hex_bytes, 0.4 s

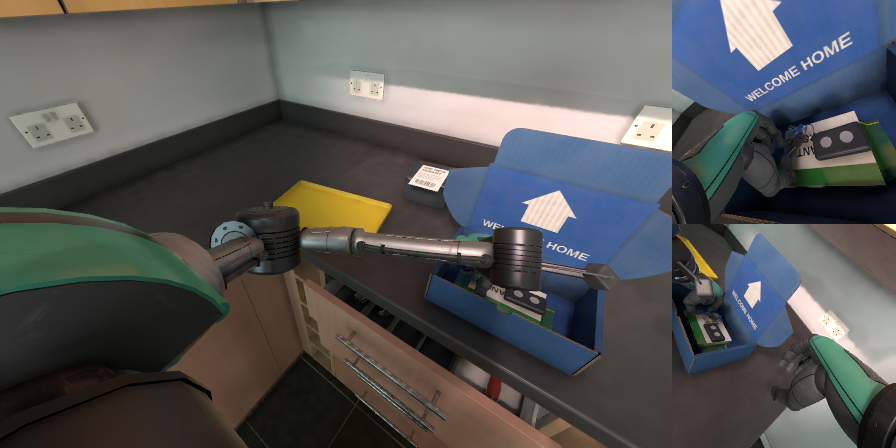R 476 281 143, 0 97 25, 4 -25 97, 30, tips 15 25 124, 21 69 125, 4 70 126, -13 70 121, -28 72 110. L 254 426 328, 3 99 10, -31 10 -94, 8, tips 18 -29 107, 18 -60 108, 7 -45 66, -10 -42 59, -21 -41 53. Base. Head 38 37. Camera 458, -3 65 76, 100 4 0

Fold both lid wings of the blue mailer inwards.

800800800800800800B0C8008008008008008008008008008008008008008008007CC7DA50E800800800F168007E080080080080080081784A80281A837800816848800800800800800
